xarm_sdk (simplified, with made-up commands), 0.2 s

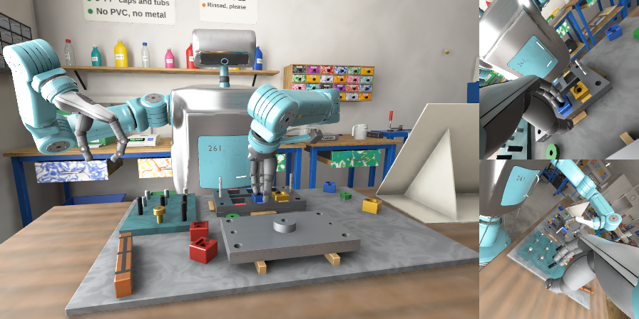R 428 -315 1035, 1 0 -100, 9 100 0, 41, tips 15 19 124, 24 75 125, 6 75 125. L 479 38 942, -2 0 -100, 100 1 -2, 39, tips 15 -18 124, 24 -72 124, 6 -72 124. Base. Camera 1033 -118 1136, -96 18 -19, 18 98 0
right.set_servo_cartesian([427.6, -315.1, 1035.3, 180.0, 0.3, 175.0])
right.set_gripper_position(363)
right.move_thumb(15.0, 19.2, 124.3)
right.move_index(23.8, 75.2, 125.2)
right.move_middle(6.4, 75.2, 125.3)
left.set_servo_cartesian([478.7, 37.6, 942.3, -178.6, -0.2, 90.6])
left.set_gripper_position(345)
left.move_thumb(15.4, -18.4, 124.4)
left.move_index(23.9, -72.4, 124.2)
left.move_middle(6.0, -72.3, 123.9)
base.move(0.0, 0.0, 0.0)

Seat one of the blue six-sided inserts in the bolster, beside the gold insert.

right.set_servo_cartesian([429.4, -315.0, 1034.9, 180.0, 0.2, 175.0])
right.move_thumb(15.1, 18.4, 124.3)
right.move_index(23.8, 75.6, 125.2)
right.move_middle(6.5, 75.2, 125.2)
left.set_servo_cartesian([481.5, 37.8, 925.4, -179.9, -0.2, 90.8])
left.set_gripper_position(392)
left.move_thumb(15.5, -18.5, 124.4)
left.move_index(23.1, -77.4, 126.1)
left.move_middle(7.2, -78.2, 127.1)
base.move(0.1, 0.0, 0.0)
